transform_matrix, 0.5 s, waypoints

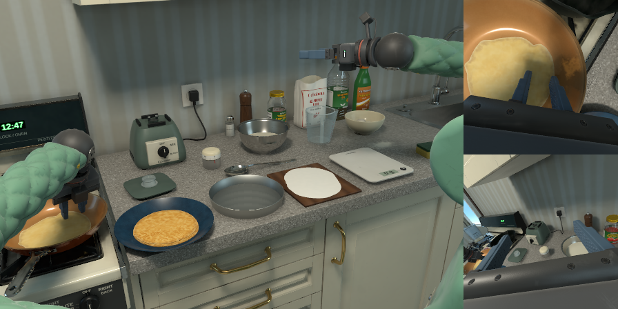R 662 -350 377, 97 21 -7, 21 -97 -10, 110. L 908 280 58, 43 0 -91, 0 -100 0, 32. Base. Camera -18 564 561, 69 -61 -39, -67 -74 -4
right matrix: 0.091 0.207 0.974 0.662 -0.078 -0.974 0.214 -0.350 0.993 -0.096 -0.072 0.377; gripper: 0.110
left matrix: 0.905 0.004 0.425 0.908 0.003 -1.000 0.002 0.280 0.425 -0.001 -0.905 0.058; gripper: 0.032
base: 0.000 0.000 0.000

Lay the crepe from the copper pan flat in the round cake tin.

right matrix: 0.092 0.207 0.974 0.662 -0.078 -0.974 0.214 -0.351 0.993 -0.095 -0.073 0.377
left matrix: 0.905 0.003 0.425 0.908 0.003 -1.000 0.002 0.281 0.425 -0.001 -0.905 0.041
